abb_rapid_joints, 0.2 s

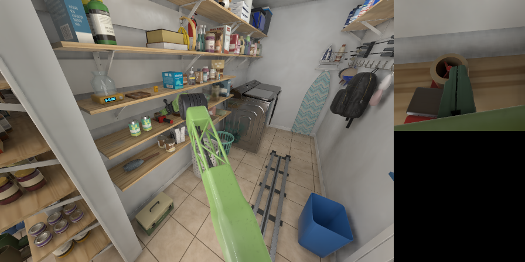R joints -9 54 59 82 33 74, 1233 308 348, 66 64 -40, 74 -66 15, 0. Torso joints 605. Base. Camera 28 178 782, 86 -16 -48, -18 -98 0
MoveAbsJ [-8.6,54.0,59.1,81.9,32.7,74.0], vmax, fine, tool0;
g_MoveTo 0.0;
Set_torso [605.1];
Set_base [0.0,0.0,0.0];

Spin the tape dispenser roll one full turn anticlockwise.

MoveAbsJ [-8.6,55.9,55.2,78.2,32.7,78.0], vmax, fine, tool0;
g_MoveTo 0.3;
Set_base [0.1,0.0,0.0];
